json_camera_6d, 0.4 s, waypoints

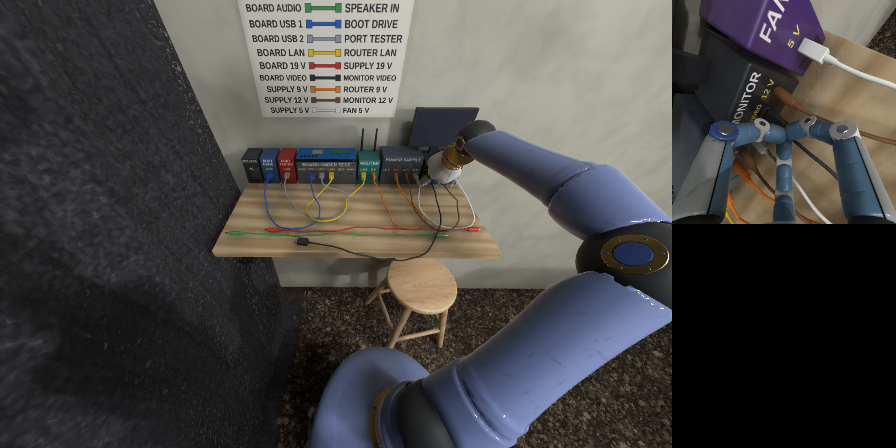R 303 -142 722, 3 15 99, -2 99 -15, 0, tips 0 -6 130, 8 4 133, -8 5 133. Base. Head 0 44. Camera 439, 0 -72 -69
{"arm": {"position": [0.303, -0.142, 0.722], "rotation": [0.999, 0.014, -0.034, -0.019, 0.989, -0.148], "gripper": 0.000, "thumb": [0.000, -0.006, 0.130], "index": [0.008, 0.004, 0.133], "middle": [-0.008, 0.005, 0.133]}, "base": [0.000, 0.000, 0.000], "head": [-0.001, 0.767]}

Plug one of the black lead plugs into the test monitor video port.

{"arm": {"position": [0.302, -0.148, 0.729], "rotation": [0.999, 0.014, -0.033, -0.019, 0.990, -0.140], "gripper": 0.000, "thumb": [0.000, 0.000, 0.125], "index": [-0.009, -0.004, 0.119], "middle": [0.008, -0.005, 0.119]}, "base": [0.000, 0.000, 0.000], "head": [-0.001, 0.767]}
